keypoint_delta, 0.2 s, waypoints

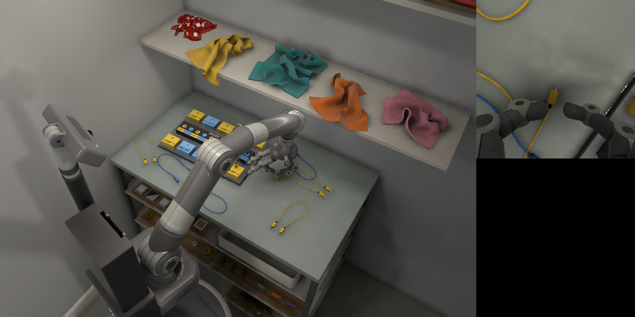R 172 1340 1129, -13 99 -10, -99 -13 2, 20, tips 0 -22 158, 30 125 157, 0 20 160, -30 125 157. Base. Camera 1381, 0 74 67, 100 0 0

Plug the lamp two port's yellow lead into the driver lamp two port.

R500501503496499502505500501t500500500i500500500m500500500r500499500 B500500500
